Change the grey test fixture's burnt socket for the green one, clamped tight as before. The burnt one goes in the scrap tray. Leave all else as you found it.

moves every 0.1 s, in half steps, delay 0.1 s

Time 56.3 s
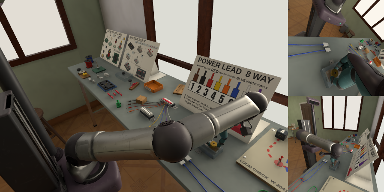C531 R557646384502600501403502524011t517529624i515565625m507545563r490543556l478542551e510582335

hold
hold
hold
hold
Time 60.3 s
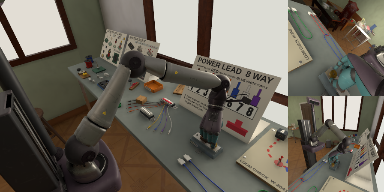C531 R557644384502600499433501426018t515524624i515570626m506543574r490540566l478539560e489562405

R496512499503604505500
R497508497503560505500
hold
hold
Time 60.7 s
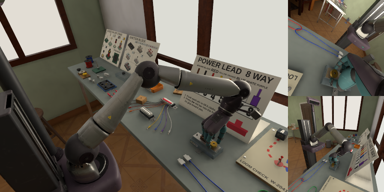C531 R557645384500600499407500462018t515524624i515570626m506543574r490540566l478539560e497568401

hold
hold
R500498500503498499500t500504500i500494500
R500498500501496498500
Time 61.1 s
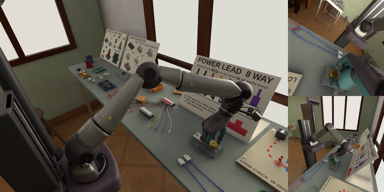C531 R557646384500600500407499463017t515524624i515570626m506543574r490540566l478539560e498569401

R498498499500494500500t500504500i500494500
R498500499500494500500t500504500i500498499
R499500497500494500500t500503499i501495498
R499500497500494500500t500507498i501490497m500500498r500500498l500501498
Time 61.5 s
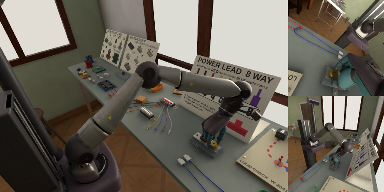C531 R557645384500600500408500460012t516527625i515566626m506543574r490540566l478539560e497568401

R498498499500490500500t501512496i502486496m500500497r500500497l501500497
R498498499500478500500m500500497r500500497l501501497
R498498499500440500500m500500497r500500497l501501497
R499498497500396500500t500511497m500500497r500500497e442456529
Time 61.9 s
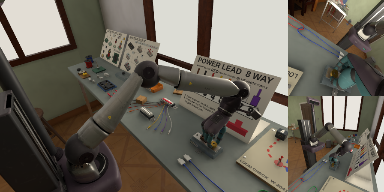C531 R557646384500600500412500453011t516528624i515564625m506543571r490540563l479540556e497568402

R499498497500364500500m500500497r500500497l500500498
R498498499500348500500
R500496500498342499500m500500497r500501497l500500498
R500496500498340499500
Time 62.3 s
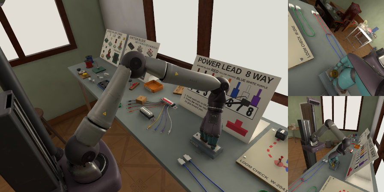C531 R557646384500600501464501407011t516528624i516564625m506544568r490540559l479540554e486559406

R498498499498338499500t500512497m500500497l500501498
R498498499498338499500m500500497r499501498
R497498501500340500500
R496498501500344500500i501490497m500501498r500501499l500501499
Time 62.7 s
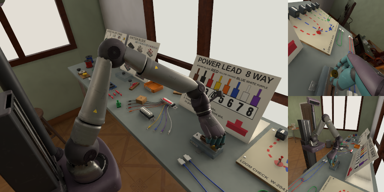C531 R557645384499600500550500414011t516527624i516563625m506544564r490542557l478541552e470545401

R496498501501366498500
R496498501501392496500
R496498499501412496500
R496498499501422498500i502487496r499501500
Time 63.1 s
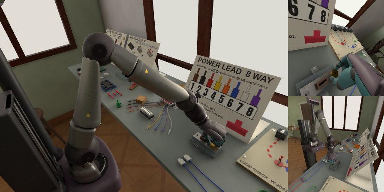C531 R557646384499600500595501469011t516529624i515565625m506545563r490542556l478542551e464536386

R497498497501428498500e516488387
R497498497503434499500
R499498497502438501500e520502380
R499498497502442501500
